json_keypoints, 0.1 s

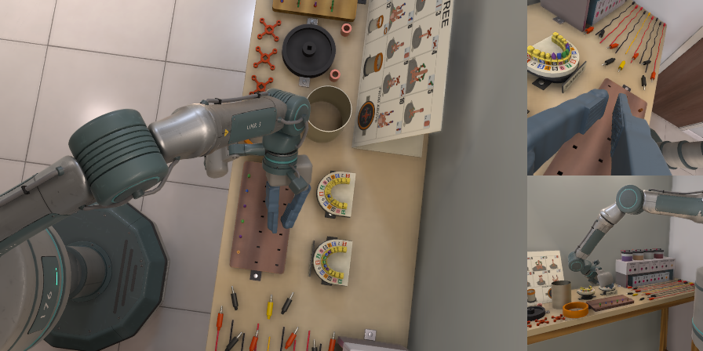R 592 198 92, 7 -80 -60, -97 -20 16, 11. Base. Camera 559 135 1301, 0 13 -99, 99 13 1
{"arm": {"points": [584.4, 293.6, 164.0, 607.4, 200.9, 89.6, 577.5, 194.7, 94.7]}, "base": [0.0, 0.0, 0.000]}

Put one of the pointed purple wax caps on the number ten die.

{"arm": {"points": [555.4, 269.3, 152.8, 567.8, 175.3, 77.7, 537.4, 172.2, 82.9]}, "base": [0.0, -0.2, 0.000]}
